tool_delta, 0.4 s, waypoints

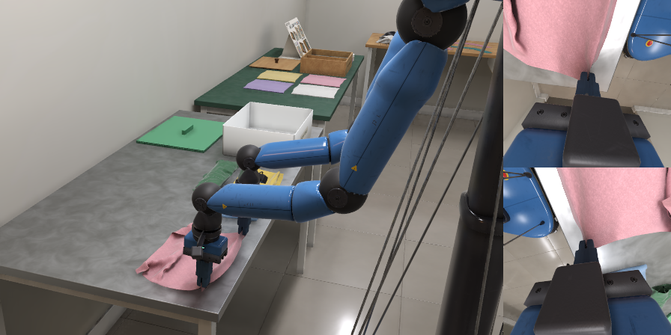R 7 769 1384, -4 100 1, -94 -5 34, 2. L -87 767 1120, -4 100 2, 94 5 -34, 2. Base. Camera 1612, 2 38 92, 100 -4 0

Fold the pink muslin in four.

R499503443489500499503 L505498443511500498503 B500500500
